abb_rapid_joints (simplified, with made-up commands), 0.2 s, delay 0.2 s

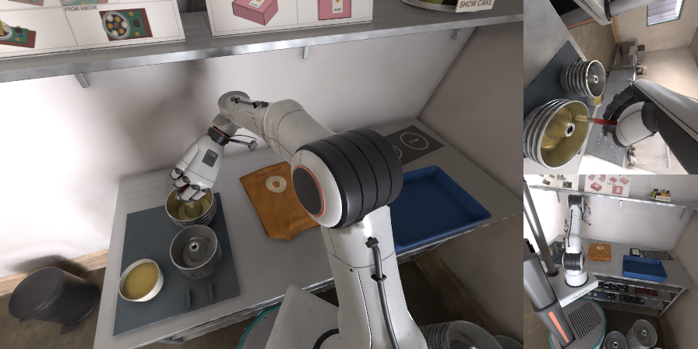R joints -52 33 82 -96 -108 35, 259 579 1103, -26 64 -72, -91 -40 -3, 7, tips 21 53 175, 33 81 177, 10 81 180, -14 61 79, -31 59 72. Torso joints 583. Base. Head 26 50. Camera 10 193 1645, 58 28 -77, 44 -90 0
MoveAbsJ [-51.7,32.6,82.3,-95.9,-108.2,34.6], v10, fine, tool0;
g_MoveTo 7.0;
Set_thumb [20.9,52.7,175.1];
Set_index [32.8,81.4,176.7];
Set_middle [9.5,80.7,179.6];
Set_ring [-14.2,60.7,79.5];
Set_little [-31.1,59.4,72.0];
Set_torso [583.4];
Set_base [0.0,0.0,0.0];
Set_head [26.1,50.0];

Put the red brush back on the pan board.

MoveAbsJ [-58.0,32.1,78.9,-95.3,-110.4,44.5], v300, fine, tool0;
g_MoveTo 0.5;
Set_thumb [21.9,69.7,169.1];
Set_index [31.7,75.5,174.7];
Set_middle [8.5,69.7,174.6];
Set_ring [-14.6,60.7,79.5];
Set_little [-30.5,59.2,72.5];
Set_base [0.1,0.1,0.0];
